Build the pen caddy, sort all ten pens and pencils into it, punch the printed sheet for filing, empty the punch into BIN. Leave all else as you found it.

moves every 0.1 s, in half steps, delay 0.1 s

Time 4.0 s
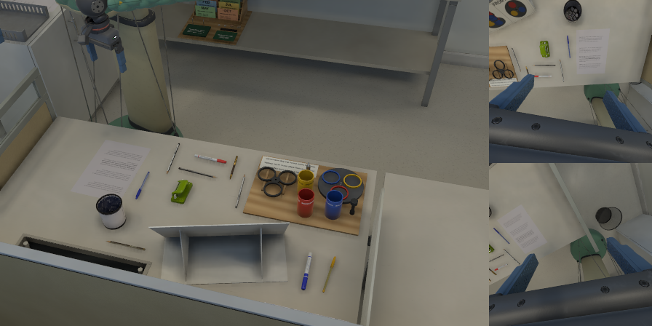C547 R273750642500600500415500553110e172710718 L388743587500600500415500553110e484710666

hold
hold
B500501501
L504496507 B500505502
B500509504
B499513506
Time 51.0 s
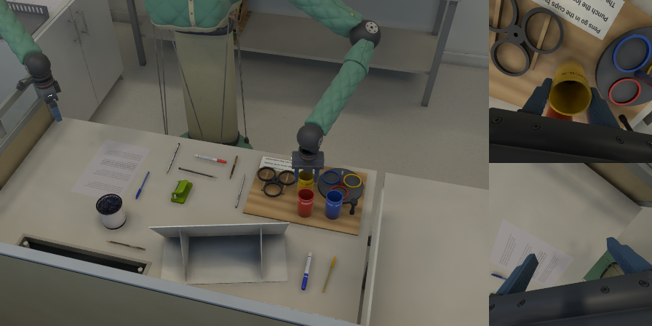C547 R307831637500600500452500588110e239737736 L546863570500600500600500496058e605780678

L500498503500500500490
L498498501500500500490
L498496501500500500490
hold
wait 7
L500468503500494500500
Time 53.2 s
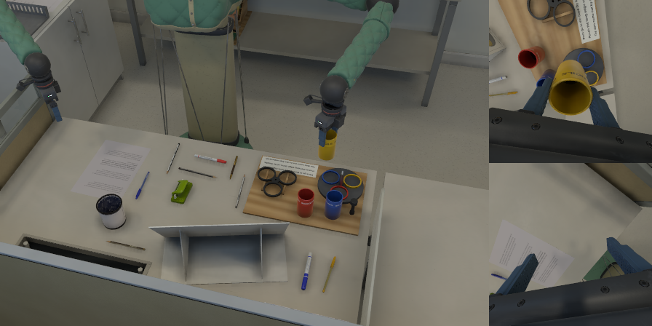C547 R308831636500600500452500588110e239737736 L565816575500600500565500576056e619751688

L610538526500436500500
L590576521500436500500
L564600517499438498500
L540614511499438498500
L523614509500440500500
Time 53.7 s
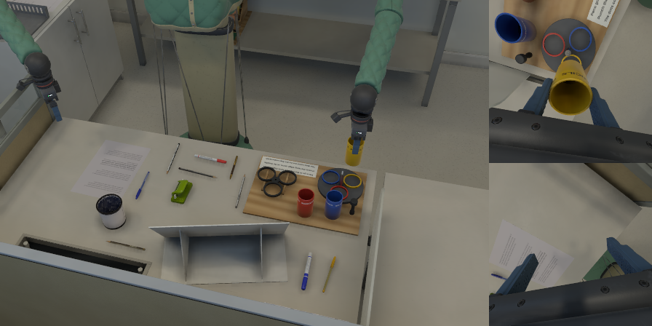C547 R307831637500600500452500588110e239737736 L589834580500600500510500600056e623737695

L511596507500450500500
L502576506499462498500
L498548504499478498500
L497528503
L498510501
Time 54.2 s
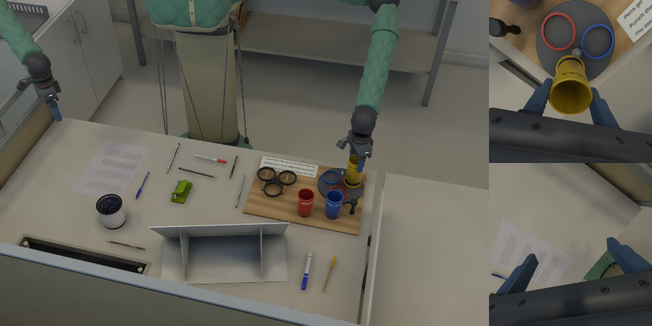C547 R308831637500600500452500588110e239737736 L592856581500600500474500597056e621751695

hold
L500496503
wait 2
L497498503
L497502503
L497506503
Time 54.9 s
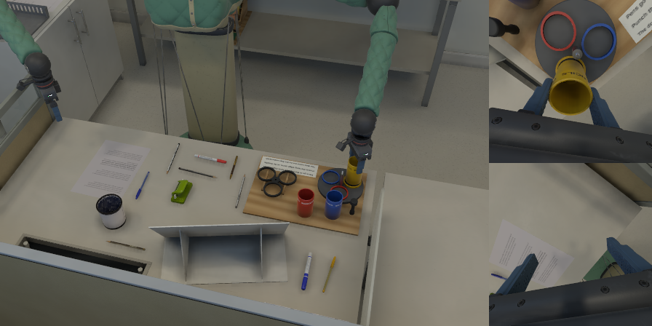C547 R308831637500600500452500588110e239737736 L592857580500600500474500597056e620753694

L498506501
L498508501
L500508503
hold
L500498503500500500518
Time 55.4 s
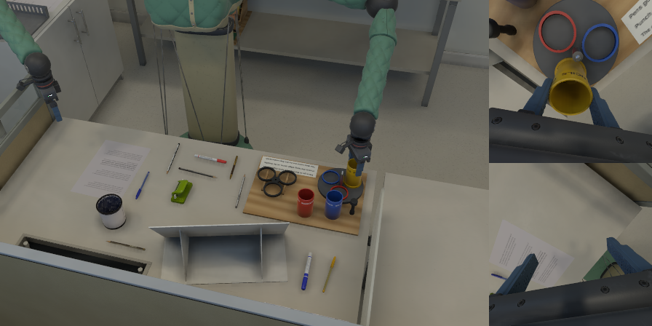C547 R308831637500600500452500588110e239737736 L591860580500600500474500597056e620756694

hold
hold
hold
hold
hold
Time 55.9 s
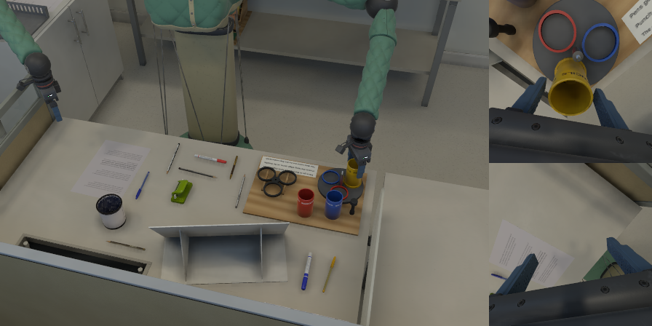C547 R308831636500600500452500588110e239737736 L591861580500600500474500597074e620756694

L497496503
hold
L497496503
L497496503
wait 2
L498460504
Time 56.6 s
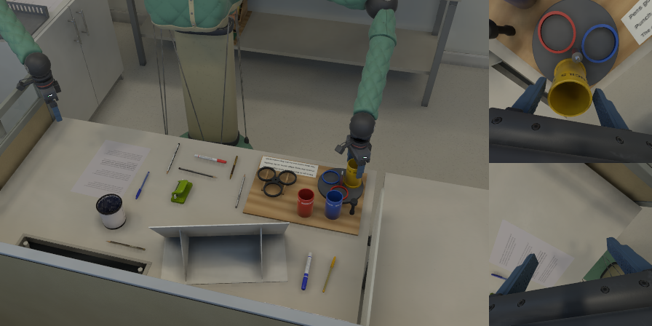C547 R308831637500600500452500588110e239737736 L591861580500600500474500597074e620756694

L494428499500496500511
L479428471499478498500
L459448441500460500500
L445468415500448500500
L438482400500442500500
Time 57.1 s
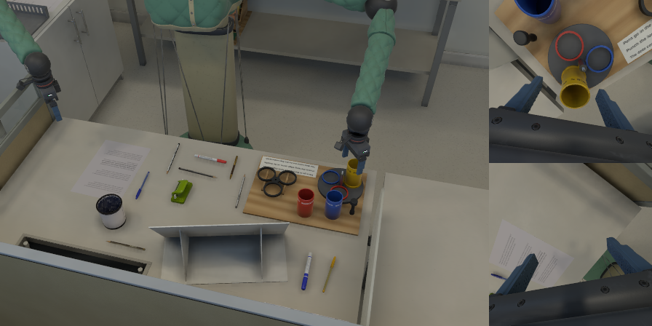C547 R307831637500600500452500588110e239737736 L585847571500600500455500589085e619756691

L435494400500444500500
L441498406500446500500
R498498504500500500500 L452504426499454498500
L462508448499466498500
R499496506 L480506475499482498500
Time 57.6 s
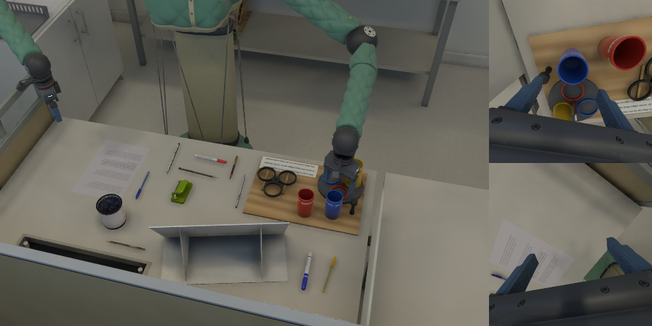C547 R308831636500600500452500588110e239737736 L570847547500600500418500557085e601781671

hold
hold
hold
hold
hold
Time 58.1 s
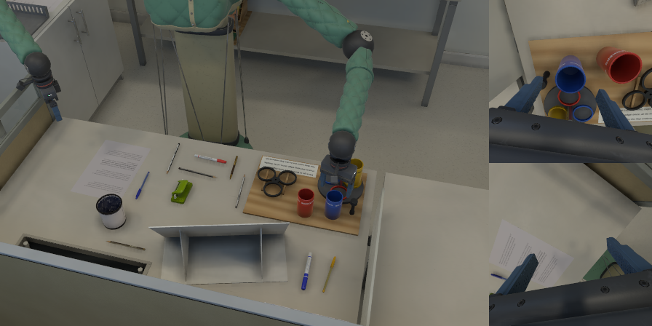C547 R307831637500600500452500588110e239737737 L568848545500600500415500553085e598784668

L501498502
L504498502
hold
hold
hold
L498522504
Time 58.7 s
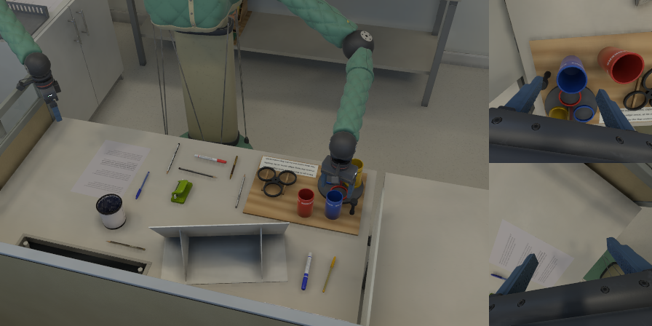C547 R307831637500600500452500588110e239737736 L569848544500600500415500553085e598784668

L498546507
L498554507
L501548504
L500538503500500500500
L500524503500500500460
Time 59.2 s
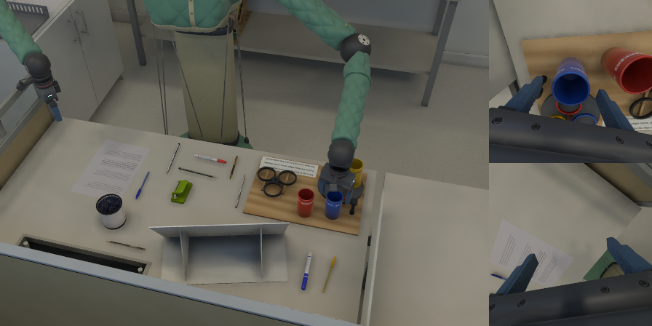C547 R307831637500600500452500588110e239737736 L569858545500600500415500553085e596788668

L500510503500500500460
L500500503500500500460
L500496503500500500460
L500496503500500500490
L500496503500500500490
L498496501500500500490
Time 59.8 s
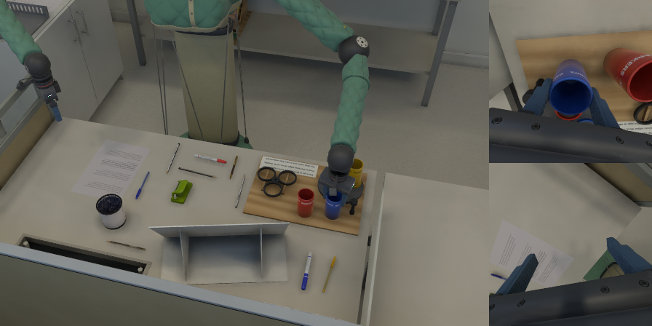C547 R307831637500600500452500588110e239737736 L569863545500600501415500553057e595789668

hold
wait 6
L500494503
hold
hold
hold
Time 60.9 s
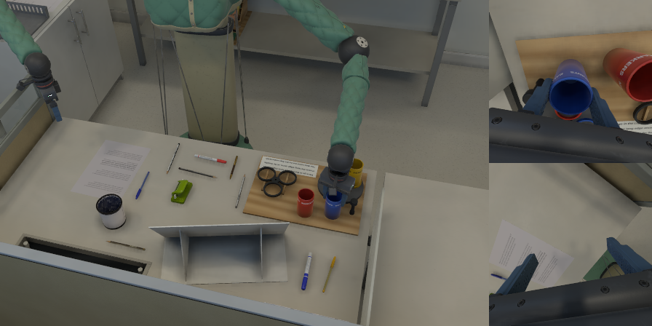C547 R307831637500600500452500588110e239737736 L569863545500600501415500553057e595789668

L500472503500496500500
L499446506500490500500
L502426512497474500500
L501418523500456500500e519474507
L503410541500444500500
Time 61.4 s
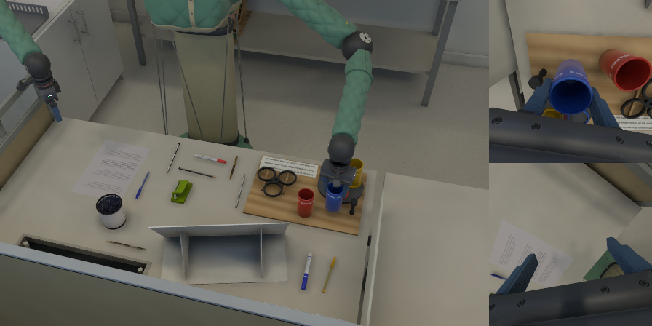C547 R308831636500600500452500588110e239737736 L569852547500600500409500540057e597786670

L503412563500438500500
L506430583501436502500
L507446596501434502500
L508474600500438500500e555418561
L508498600500440500500e554402559
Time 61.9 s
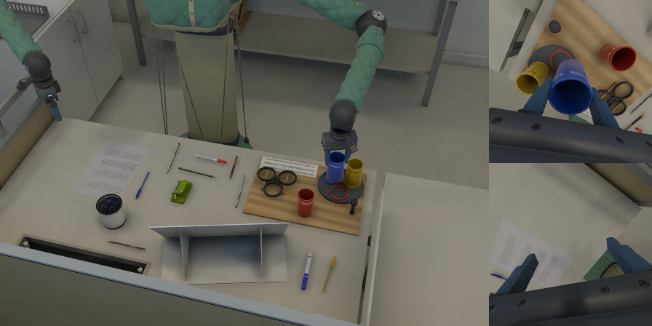C547 R308831637500600500452500588110e239737736 L570833567501600500402500482057e611773684

L507528590500440503500
L504560577500440503500
L502568550501446502500
L500564526501456502500
L500550510500476500500
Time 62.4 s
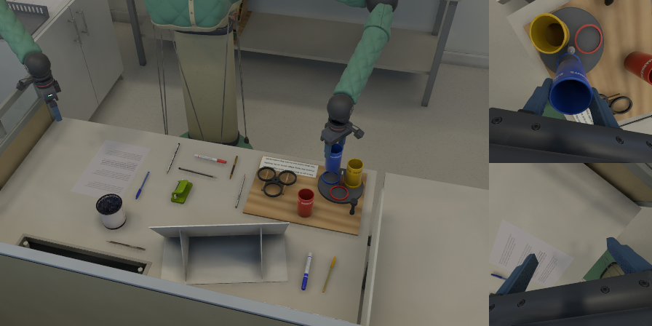C547 R307831637500600500452500588110e239737736 L571846585500600500424500435057e621755697

L499540506
L498532504
L498528504
L498516504
L497502503
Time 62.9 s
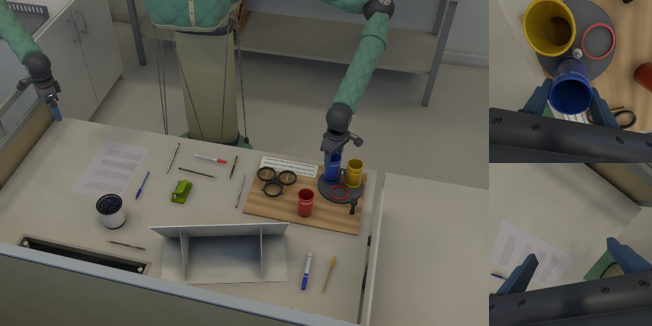C547 R308831637500600500452500588110e239737736 L571857586500600500429500430057e619763698

hold
hold
L501498502
L503502503
L500506503
L500508503
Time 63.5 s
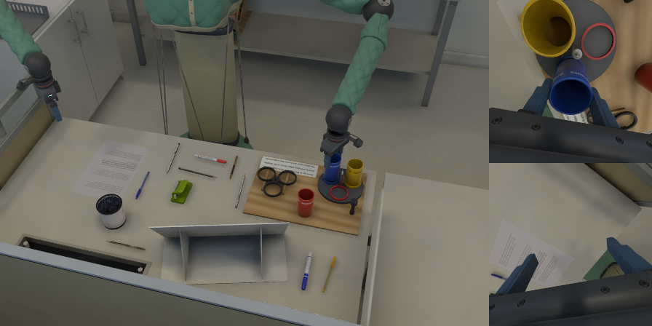C547 R308831637500600500452500588110e239737736 L571858586500600500429500430057e618764698

L500508503
L500508503
hold
L500498503500498500518
hold
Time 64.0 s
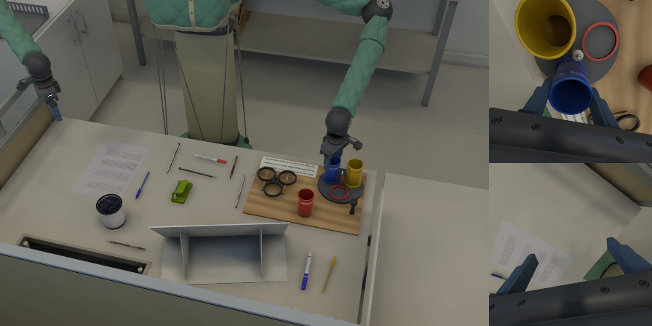C547 R308831637500600500452500588110e239737736 L571860586500600500429500430057e618766698

hold
hold
hold
hold
L500466503
L496436498500498500511
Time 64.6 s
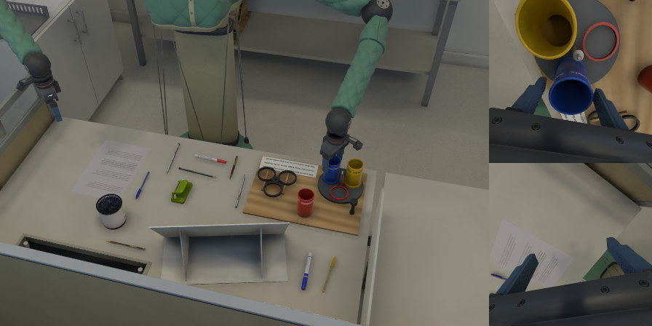C547 R308831637500600500452500588110e239737736 L571860586500600500430500429075e618766698

L481430477500484500500
L463438453500470500500
L448456431500460500500
L438470416500456500500
L434480412500454500500
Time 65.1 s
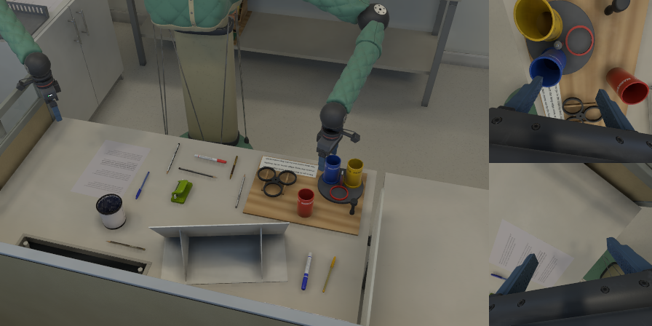C547 R307831637500600500452500588110e239737736 L563845574500600500449500414086e614771691

L437486415499454498500
L438496416499456498500
L443506425499460498500
L456518443499466498500
L473526465499476498500
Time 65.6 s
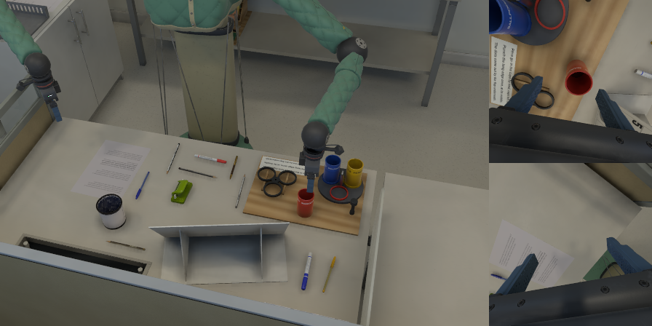C547 R307831636500600500452500588110e239737736 L546845551500600500488500401086e594793670

L490518485498488501500
L497506497498496501500
hold
hold
hold
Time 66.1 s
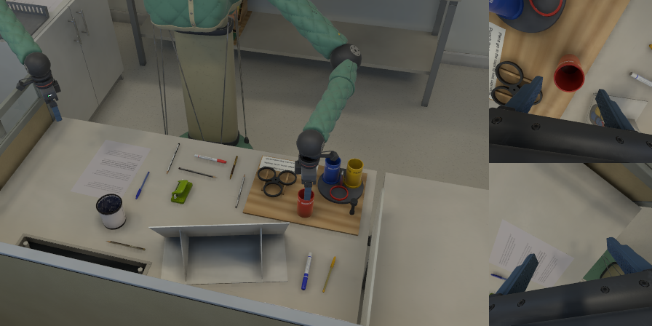C547 R307831637500600500452500588110e239737737 L544848547500600500496500400086e588797666

hold
L501498502
hold
L503498503
hold
hold
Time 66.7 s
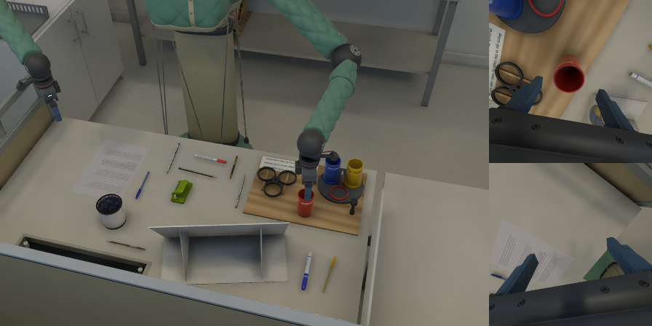C547 R307831637500600500452500588110e239737736 L544848547500600500496500400086e588797666

hold
L500522503
L499548506500498500500
L498556507e483518496
L501548504
L501536502
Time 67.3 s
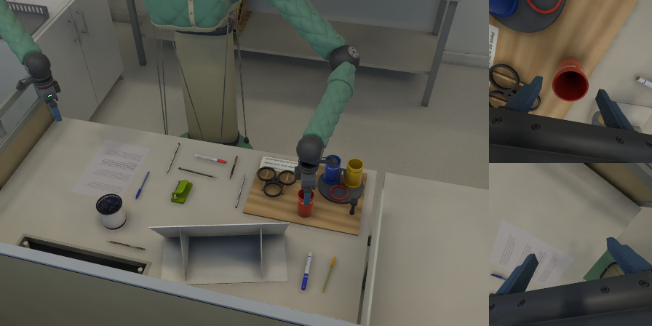C547 R307831637500600500452500588110e239737736 L544857548500600500497500400086e587800667

L500526503500500500460
L501512502500500500460
L500502503500500500460
L500496503500500500460
L500496503500500500490
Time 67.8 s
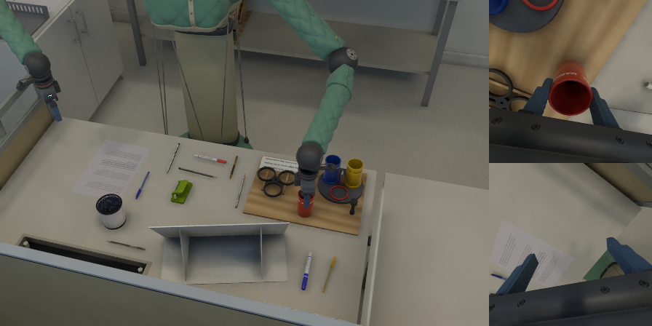C547 R307831637500600500452500588110e239737736 L544864548500600500497500400056e585801668

L501496502500500500490
L501496502500500500490
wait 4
L501474502499498498500
L507450505499492498500
L529440520498474501500
L557444534500456503500
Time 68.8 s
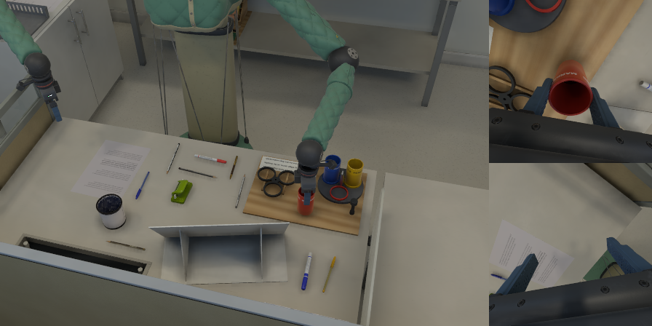C547 R307831636500600500452500588110e239737736 L544858548501600500499500400056e587800668

L578448544500446500500
L592454551500440500500
L593464553500440500500e545472551
L592472551500442500500e541472549
L574484542500452500500e528482540
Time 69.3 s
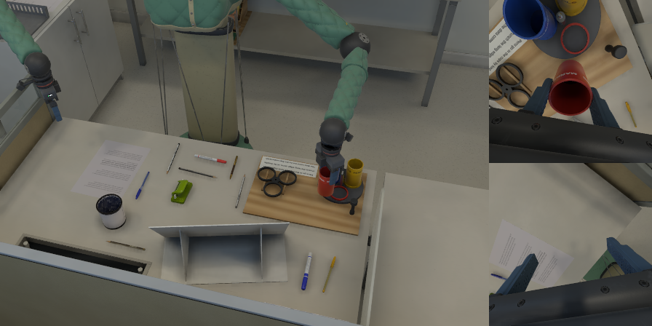C547 R308831637500600500452500588110e239737736 L565846560500600499548500412056e600793682

L552498532500464500500
L527518517500482500500
L508532506500494500500
L498536501
L500536503
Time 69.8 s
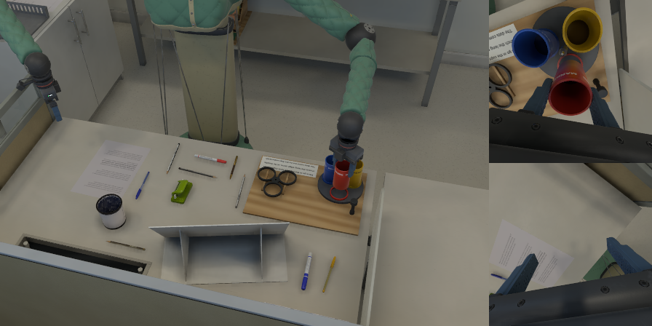C547 R307831637500600500452500588110e239737736 L577848566500600499570500429056e604791690

L500536503
L500532503
L500516503
L500502503
hold
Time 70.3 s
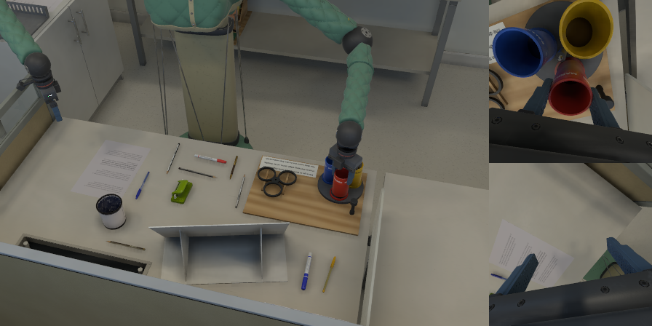C547 R308831637500600500452500588110e239737736 L577857566500600500570500429056e602795691

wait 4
L497494503
hold
hold
hold
L500500503
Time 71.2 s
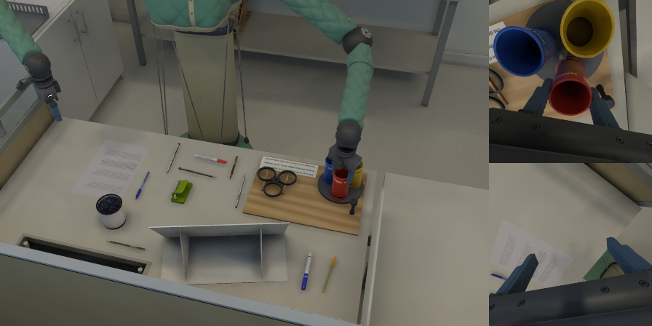C547 R308831637500600500452500588110e239737736 L577857566500600499570500429056e602795691

L500502503
L497506503
L497508503
L500510503
L500508503
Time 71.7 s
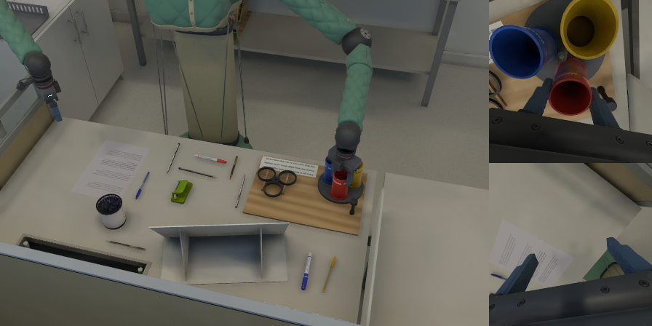C547 R308831637500600500452500588110e239737736 L577860566500600499570500429056e601796691

hold
L500500503500500500518
hold
hold
hold
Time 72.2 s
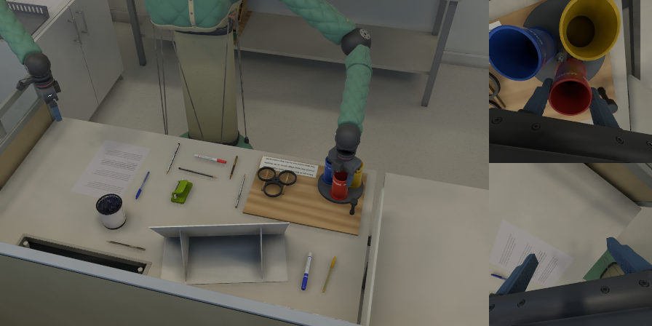C547 R307831637500600500452500588110e239737736 L577861566500600500570500429066e601796691

L498496501
hold
hold
hold
L500464503
L495434504500504500514e512476490
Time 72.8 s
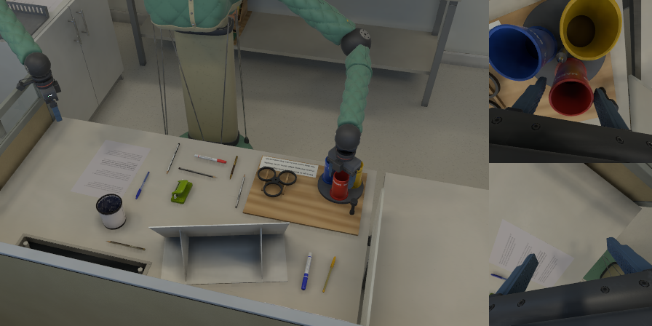C547 R308831637500600500452500588110e239737736 L577861566500600500570500429074e601796691

L472440513500520500500e514474491
L445468525500538500500
L422488534500554500500
L407500541500562500500
L400510542500566500500
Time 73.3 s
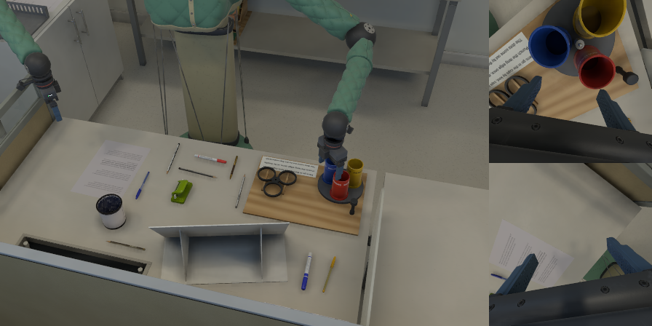C547 R307831637500600500452500588110e239737736 L563851572500600500544500410088e605790691

L401514540500566500500
L404514541500564500500
L402516542500564500500
L404518541501564502500
L404520541501566502500
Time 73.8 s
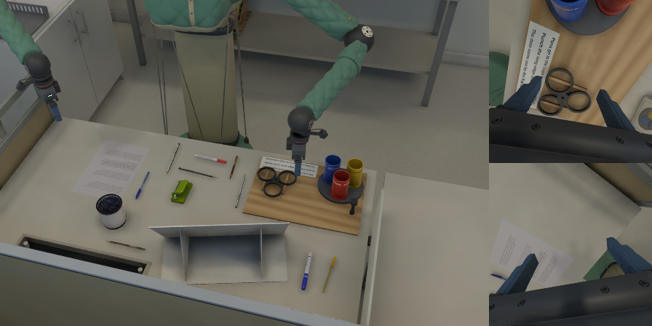C547 R307831637500600500452500588110e239737736 L536855583501600499483499402088e603792691

L405524539500564500500
L411526537500560500500e473524473
L425524531501552502500
L447522523501540502500
L470512514500522500500
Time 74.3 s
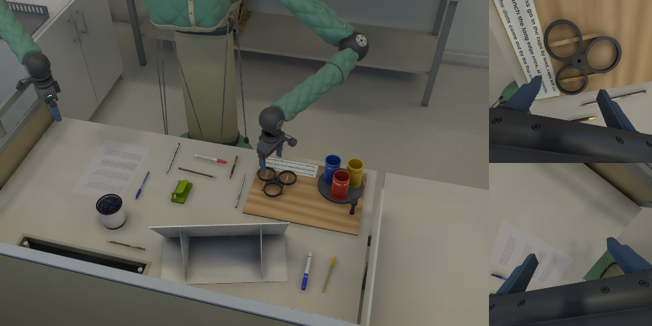C547 R307831637500600500452500588110e239737736 L513862592500600500433500426088e598797686

hold
hold
L504498502
hold
hold
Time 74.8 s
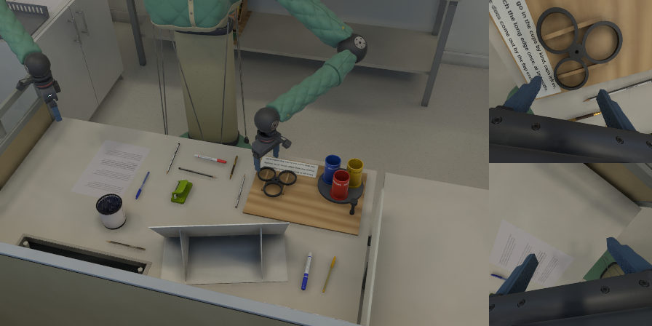C547 R307831637500600500452500588110e239737736 L511863593501600500429500430088e597799685

L503500500
hold
hold
hold
L501524502
L500548500501500502500
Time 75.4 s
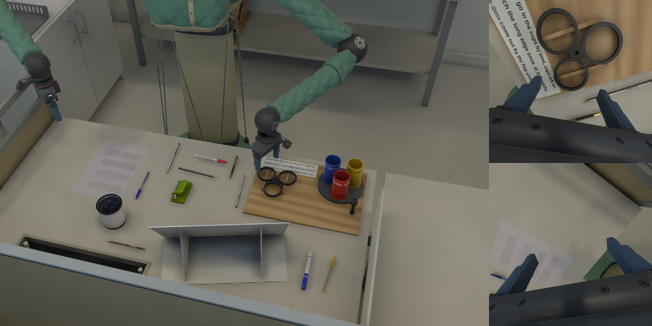C547 R307831637500600500452500588110e239737736 L511864593500600500429500430088e597799685

L498556501
L498548501
L500540503
L501526502498500501460
L501510502498500501460
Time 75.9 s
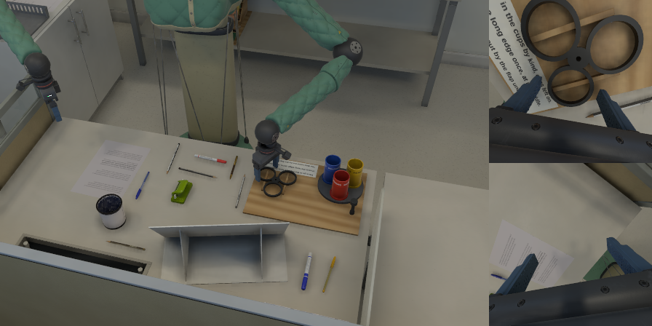C547 R307831637500600500452500588110e239737736 L511878593500600501429500430088e593804686

L501502502500500500460
L501498502500500500460
L501498502500500500490
L501498502500500500490
L501498502500500500490
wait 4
L501470502
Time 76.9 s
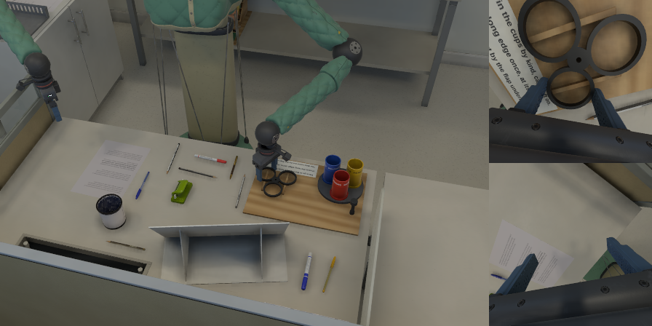C547 R307831637500600500452500588110e239737736 L511879592499600500429500430070e593805687

L506440501
L524414498
L547402497
L571406495
L592422492e552420509
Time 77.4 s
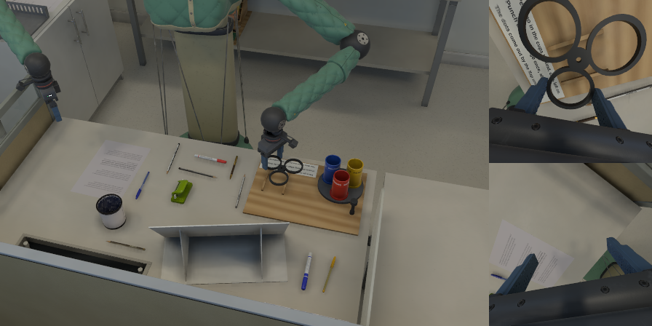C547 R307831637500600500452500588110e239737736 L516862592500600500429500430070e599796687

L608434489
L612448491
L619458490
L619468490499500498500
L623478489
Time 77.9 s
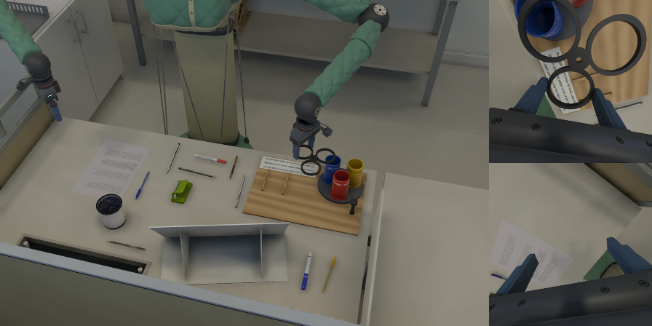C547 R307831637500600500452500588110e239737736 L547845588499600500429500430070e614771692

L614492491
L590508493
L560520497
L530516499
hold
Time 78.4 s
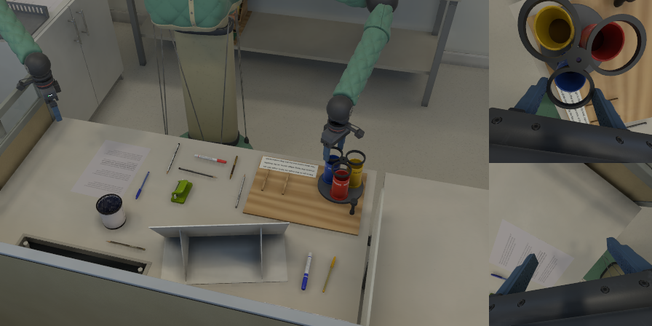C547 R308831637500600500452500588110e239737736 L572847586500600500429500430070e621755697

hold
hold
hold
hold
L497494505
L495494504
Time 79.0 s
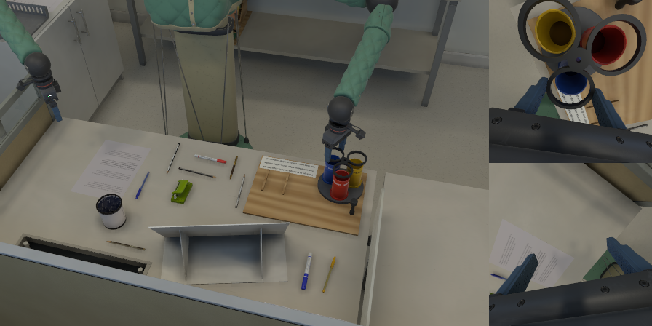C547 R308831637500600500452500588110e239737736 L572847586500600500429500430070e621755697

hold
hold
hold
L501506502506498508500
L503514497513498513500
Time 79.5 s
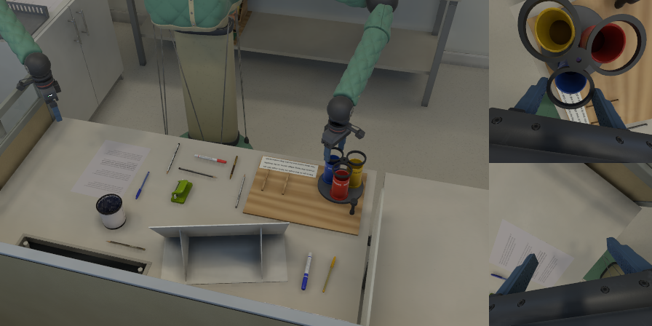C547 R308831637500600500452500588110e239737736 L572847586499600501429500430070e621755697

L502518499512500511500
L501514502505502506500
L500506503501500502500
L498498504
L494496508
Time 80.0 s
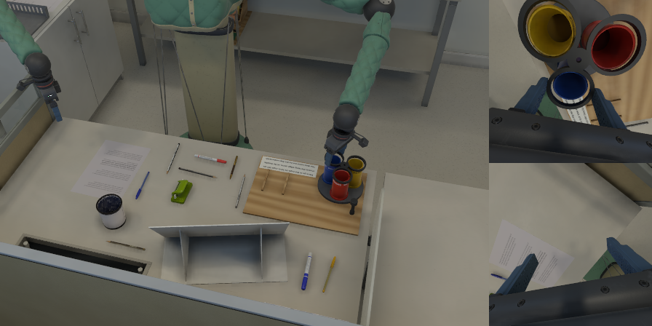C547 R308831636500600500452500588110e239737736 L572851585492599508429500429070e618762696

L492498512
L494500508
L498500504
L501502502
L503502497
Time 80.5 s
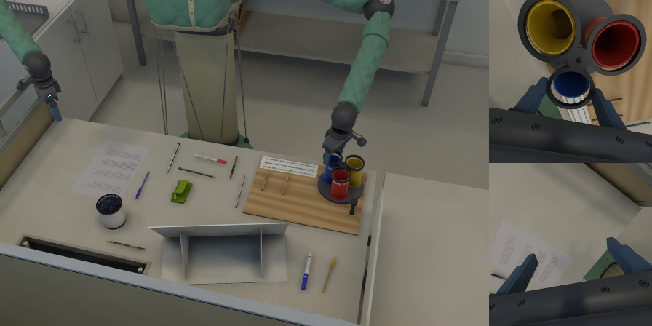C547 R308831637500600500452500588110e239737736 L571852586492599508429500429070e619762696

L502502499
L500502503499500498500
L498504504495500497500
L498506504492500494500
L498510504492500491500
